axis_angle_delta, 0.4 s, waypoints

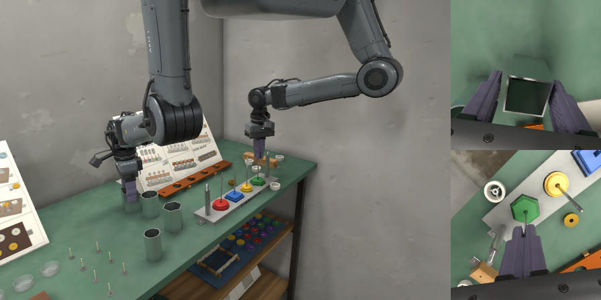R 212 -211 127, 0 0 -100, 35 94 0, 3. L 366 217 61, 0 0 -100, 98 -21 0, 60. Base. Camera -459 534 521, 71 -61 -35, -66 -75 0

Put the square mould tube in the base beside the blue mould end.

right position: 0.0 0.0 0.2; gripper: 1.6
left position: 0.0 0.1 0.3; rotation: 0.82 -0.57 0.04 0.1; gripper: 4.0
